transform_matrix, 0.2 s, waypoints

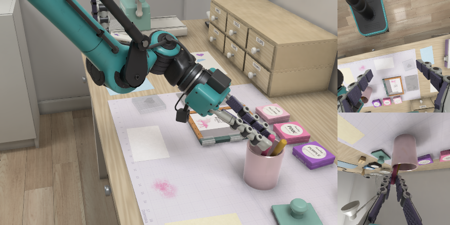R 767 -42 928, 66 -53 -53, 68 72 13, 13. L 505 260 1054, 0 0 -100, 0 100 0, 116. Camera 423 -580 1340, 24 83 -51, 96 -27 1
right matrix: -0.315 0.679 0.663 0.767 0.451 0.722 -0.525 -0.042 -0.835 0.133 -0.533 0.928; gripper: 0.013
left matrix: -1.000 0.000 -0.002 0.505 0.000 1.000 -0.001 0.260 0.002 -0.001 -1.000 1.054; gripper: 0.116

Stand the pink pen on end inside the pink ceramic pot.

right matrix: -0.316 0.679 0.662 0.767 0.450 0.722 -0.526 -0.042 -0.835 0.132 -0.534 0.927; gripper: 0.030
left matrix: -1.000 0.000 -0.001 0.505 0.000 1.000 0.000 0.260 0.001 0.000 -1.000 1.054
